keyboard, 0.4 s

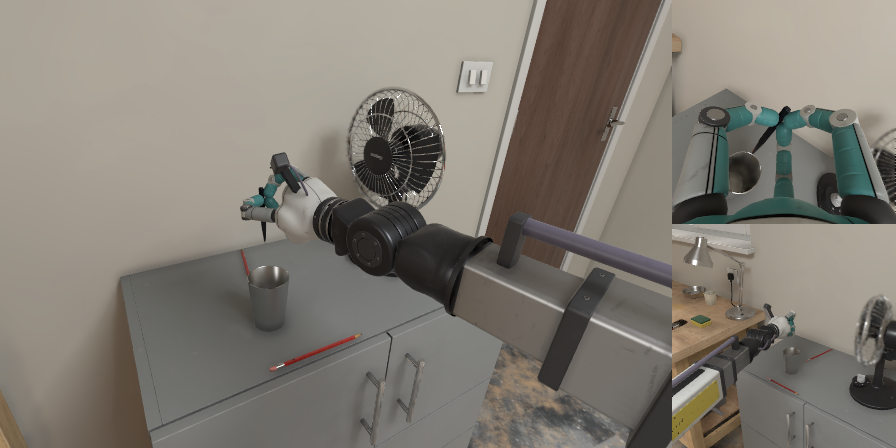R -102 228 548, -70 12 71, 71 -1 70, 5, tips 0 -15 132, 7 5 132, -7 4 132. Camera 475, 2 44 90, 100 -6 0

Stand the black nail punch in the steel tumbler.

> d17 r3 w3 i2 l1 x5
